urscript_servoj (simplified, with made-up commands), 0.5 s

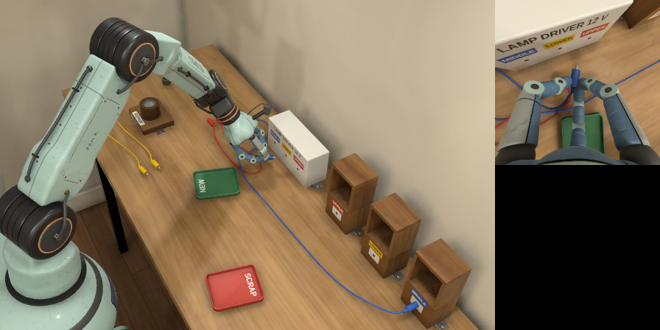R joints -23 36 99 121 -38 31, 568 116 68, 41 -36 -84, -75 -65 -9, 5, tips 0 -18 146, 7 3 146, -3 4 143. Torso joints 290. Base. Camera -18 -844 1155, 35 62 -71, 87 -49 -1
servoj([-0.4047, 0.6359, 1.7238, 2.1070, -0.6658, 0.5465])
rq_move(247)
set_thumb([0.000, -0.018, 0.146])
set_index([0.007, 0.003, 0.146])
set_middle([-0.003, 0.004, 0.143])
set_torso([0.290])
set_base([0.000, 0.000, 0.0000])

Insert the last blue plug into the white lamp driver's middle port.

servoj([-0.3923, 0.6222, 1.7995, 1.9016, -0.4427, 0.4188])
rq_move(216)
set_thumb([0.000, 0.007, 0.132])
set_index([-0.024, -0.014, 0.118])
set_middle([0.019, -0.012, 0.123])
